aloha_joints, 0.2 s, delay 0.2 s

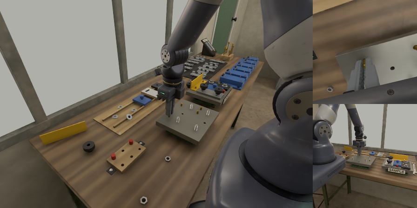R joints 16 40 109 0 31 -16, 404 -98 75, 0 0 -100, -1 -100 0, 6. Torso joints 535. Base. Camera 157 352 438, 48 -69 -54, -81 -58 2
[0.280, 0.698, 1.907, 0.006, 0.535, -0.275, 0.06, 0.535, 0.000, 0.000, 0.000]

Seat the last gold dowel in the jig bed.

[0.280, 0.722, 1.907, 0.008, 0.513, -0.276, 0.00, 0.535, 0.000, 0.000, 0.000]
